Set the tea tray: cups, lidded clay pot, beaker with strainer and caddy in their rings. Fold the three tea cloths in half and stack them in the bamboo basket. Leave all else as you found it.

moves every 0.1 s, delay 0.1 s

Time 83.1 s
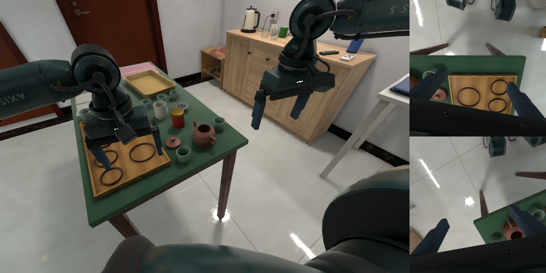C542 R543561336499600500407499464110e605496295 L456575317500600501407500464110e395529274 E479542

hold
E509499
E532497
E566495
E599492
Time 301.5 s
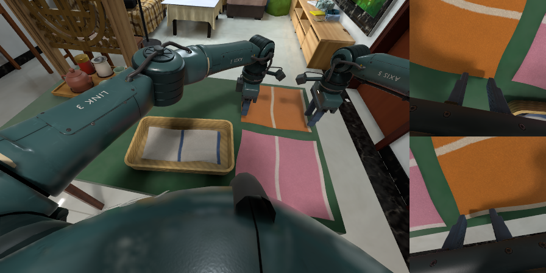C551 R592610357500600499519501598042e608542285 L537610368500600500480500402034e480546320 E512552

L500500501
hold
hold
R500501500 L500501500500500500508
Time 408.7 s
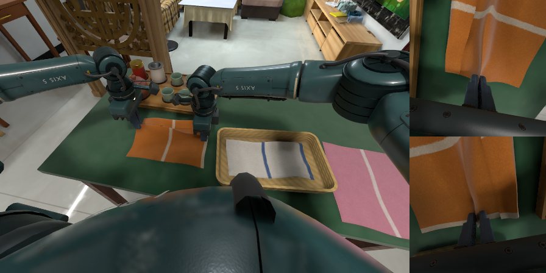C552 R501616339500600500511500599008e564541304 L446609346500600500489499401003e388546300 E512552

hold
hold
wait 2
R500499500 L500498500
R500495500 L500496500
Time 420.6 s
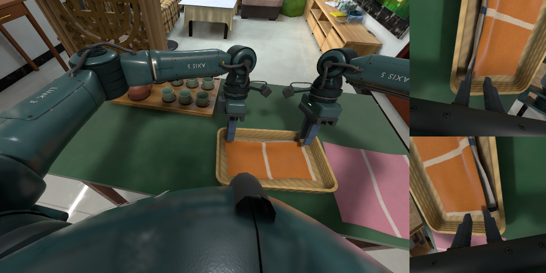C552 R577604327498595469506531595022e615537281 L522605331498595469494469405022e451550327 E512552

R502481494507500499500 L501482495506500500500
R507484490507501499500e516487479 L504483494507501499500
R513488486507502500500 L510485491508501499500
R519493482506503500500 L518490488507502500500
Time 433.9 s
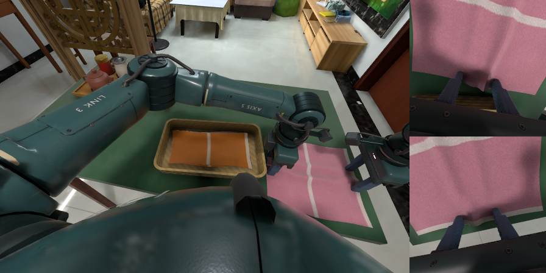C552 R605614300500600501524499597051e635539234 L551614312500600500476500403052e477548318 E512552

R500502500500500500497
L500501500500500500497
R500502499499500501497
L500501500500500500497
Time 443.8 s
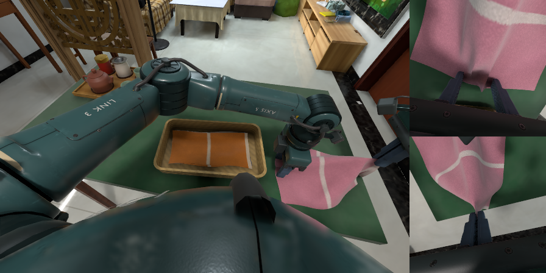C552 R604589300500600500524500597003e635534231 L557614310500600500479500402051e483548315 E512552

L500501500500500500497
hold
L500501500500500500497
hold
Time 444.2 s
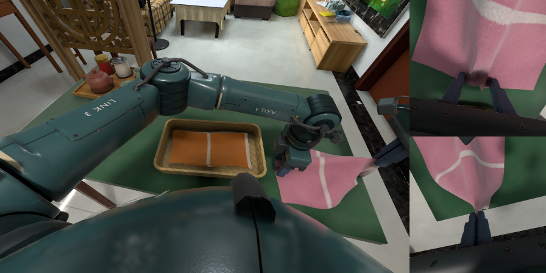C552 R604589300500600500524500597003e635534231 L557614310500600500479500402046e483548315 E512552

L500501500500500500497
hold
L500501500500500500497
hold
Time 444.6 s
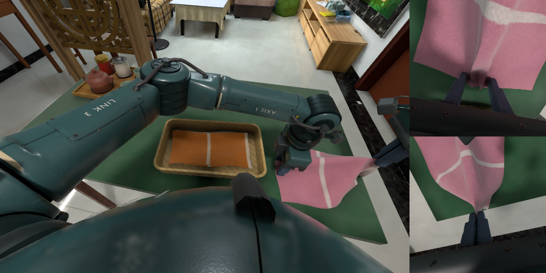C552 R604589300500600500524500597003e635534231 L557614310500600500479500402038e483548315 E512552

L500501500500500500497
hold
L499501500500500500497
hold
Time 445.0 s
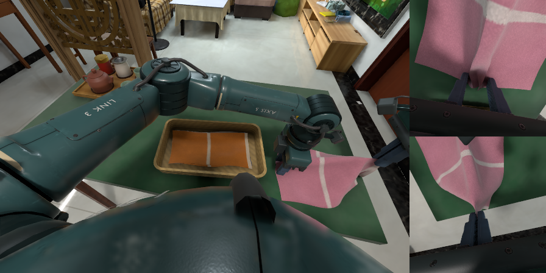C552 R604589300500600500524500597003e635534231 L557614310500600500479500402035e483548315 E512552

L500501501500500500497
hold
hold
hold
hold
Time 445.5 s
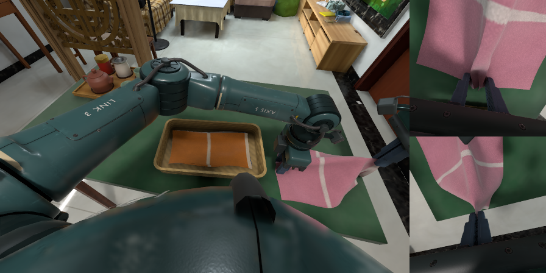C552 R604589300500600500524500597003e635534231 L557614310500600500479500402029e482549315 E512552

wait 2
R501499500
R501497500
R501496500
R500495500
R500495500
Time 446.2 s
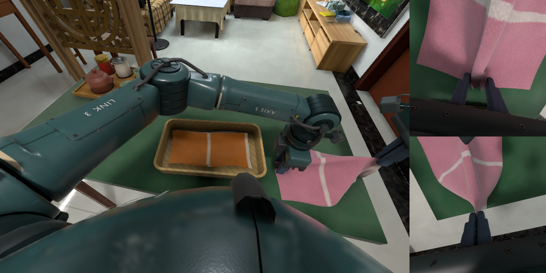C552 R604588300500600500524500597003e635534231 L557614310500600500479500402029e482549315 E512552

R500495500
R501495500
R501496500
hold
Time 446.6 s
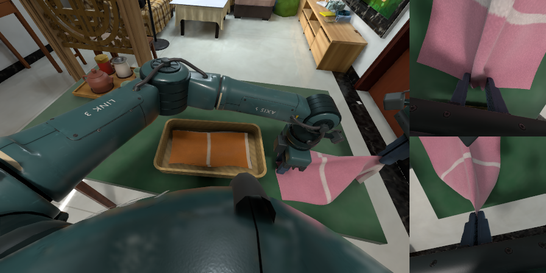C552 R604586300500600500524500597003e635533231 L557614310500600500479500402029e482549315 E512552

L499502500
hold
hold
L499501501500500501497
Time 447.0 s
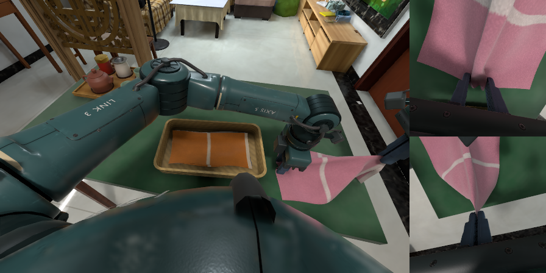C552 R604586300500600500524500597003e635533231 L557614310501600500479500402029e482549315 E512552

L499501501500500501496
hold
L499502500500500500497
hold
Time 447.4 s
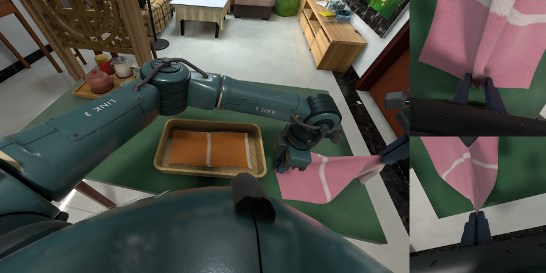C552 R604586300500600500524500597003e635533231 L557614310500600500479500402022e483548315 E512552

L499501500500500500497
hold
L499502501500499501497
hold
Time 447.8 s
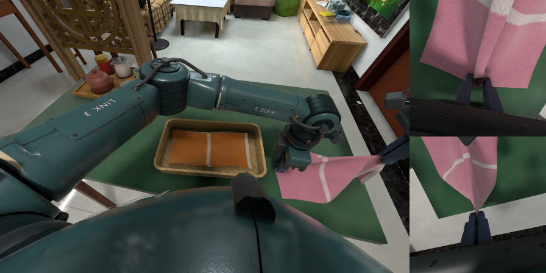C552 R604586300500600500524500597003e635533231 L557614310501600500479500402017e482549315 E512552

L499501501500500501497
hold
L500502501500500500497
hold
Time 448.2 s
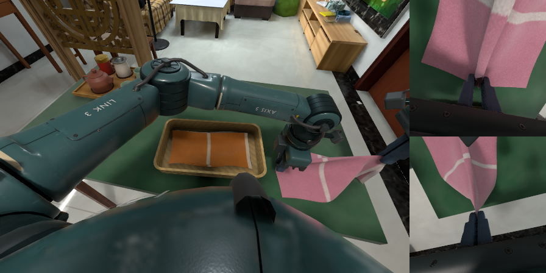C552 R604586300500600500524500597003e635533231 L557614310500600500479500402012e483549315 E512552

L499501500500500500497
hold
L499502500500500501497
hold
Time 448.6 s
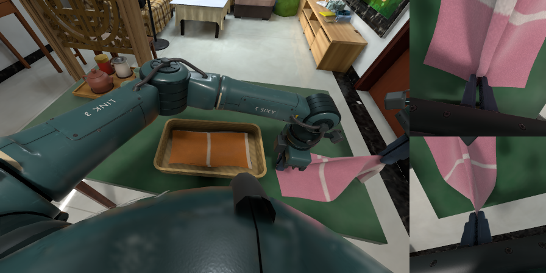C552 R604586300500600500524500597003e635533231 L557614310500600500479500402004e482549315 E512552

hold
L499501500500500500500
hold
hold
R500499500 L499499500
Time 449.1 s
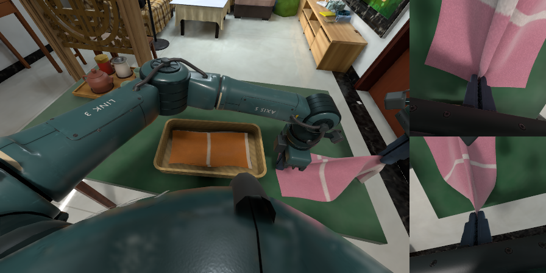C552 R604586300500600500524500597003e635533231 L557614310500600500479500402003e482549315 E512552

R500498500 L498495500
R500497500 L496488501
R500496500 L494482501
R500495500 L492478501
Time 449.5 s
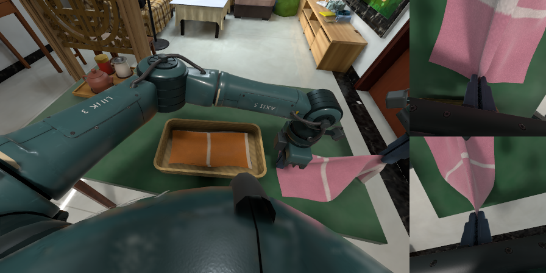C552 R606586298500600500525500597003e636534229 L558612309500600500478500402003e484548315 E512552

R500494500 L492476501
R500491500 L493475501500499501500
R501488500500499500500 L495475500
R501486501500497500500 L496474499500499500500
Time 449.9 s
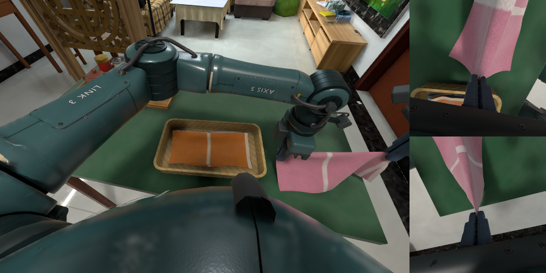C552 R604581300500600500524500597003e635533231 L552600310500600500480500402003e478542318 E512552

R501486501500497500500 L497472499500499500500
R501490501 L497467498500498500500
R500493501500499500500 L497463498500498500500
R500492501500498500500 L496464498500498500500
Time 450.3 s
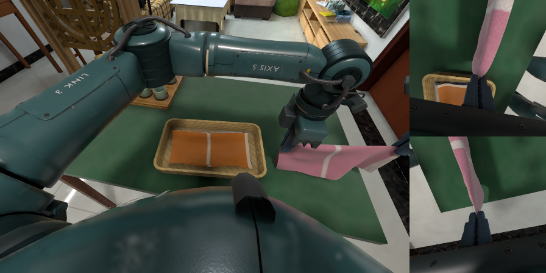C552 R605576300500600500520500598003e635531232 L551585310500600500482500402003e476533319 E512552

R498489501500497500500 L495468498500498501500
R491487502500497500500e499492505 L488476499500498501500
R482488503500497500500 L479485500500498500500
R473493503499497500500 L471493501
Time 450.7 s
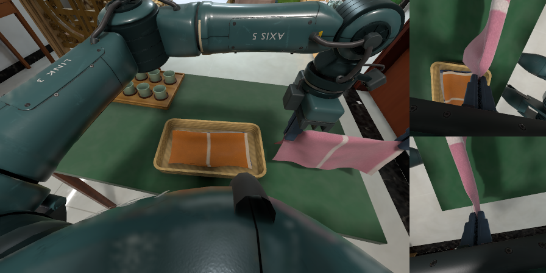C552 R602572301500600501517499599003e634530233 L547575309499600500485500401003e474528319 E512552

R469498503 L468498501500499500500
R468501503500499500500 L468501501
R467501503 L467501501499499501500
R466501503500499500500 L467501501
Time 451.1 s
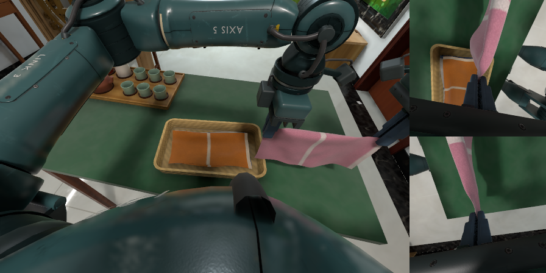C552 R589571302501600500514500599003e633527240 L534575309500600501486501401003e462528323 E512552

R467501503500499501500 L467500501500498500500
R467501503500499501500e491490522 L467500501
R467500503 L467501501
R468500503500499500500 L467501501500499501500
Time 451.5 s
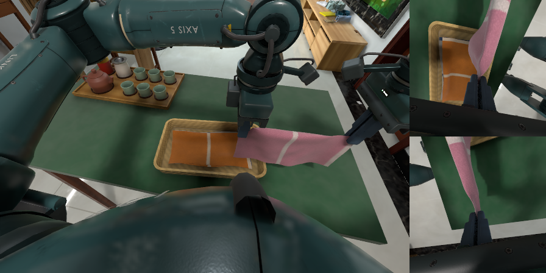C552 R575571303500600500513500599003e630524250 L520575310500600501488501401003e448529325 E512552

R468501504500498500500 L467501501
R467501504 L467500501499499501500
R467500503500499500500 L467501501499499500500
R467500503 L467501501
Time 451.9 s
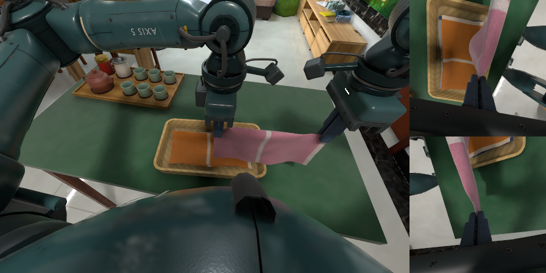C552 R561572304501600500511500599003e624521261 L506575310500600500489500401003e435530324 E512552

R468500503501499501500e482493523 L467500501500499500500
R467501503e480492523 L467500501500498501500
R467501503500498500500e479492523 L467501501
R468501503e477493523 L468501501500499500500
